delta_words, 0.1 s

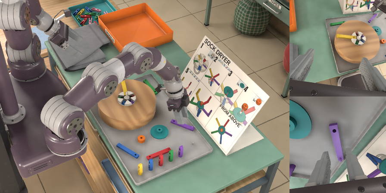R 167 1333 1215, 26 95 -15, 46 1 89, 33. L -263 1115 1409, 68 73 7, 10 0 -99, 94. Base. Camera 2247, 1 71 71, 100 -1 0

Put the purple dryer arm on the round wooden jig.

R down 1 tipright 1 L right 0 tipaway 0 B500500500
